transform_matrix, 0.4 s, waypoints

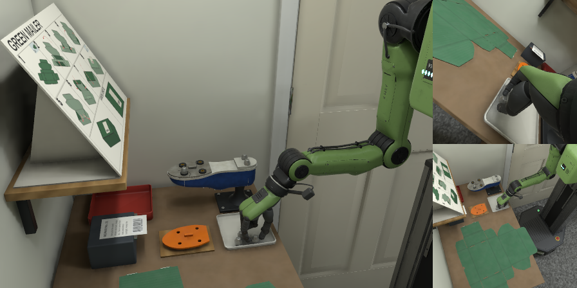R 435 -152 802, 1 0 -100, 100 1 1, 12, tips 16 28 124, 15 65 125, 6 45 66, -10 42 60. Base. Camera 775 568 1494, -27 -84 -46, -95 31 0
matrix: -0.007 1.000 0.005 0.435 1.000 0.007 0.000 -0.152 0.000 0.005 -1.000 0.802; gripper: 0.012; thumb: 0.016 0.028 0.124; index: 0.015 0.065 0.125; middle: 0.006 0.045 0.066; ring: -0.010 0.042 0.060
base: 0.000 0.000 0.000

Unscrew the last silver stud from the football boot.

matrix: 0.028 1.000 0.007 0.447 1.000 -0.028 -0.001 -0.162 -0.001 0.007 -1.000 0.886; gripper: 0.011; thumb: 0.015 0.028 0.124; middle: 0.007 0.043 0.074; ring: -0.010 0.041 0.065
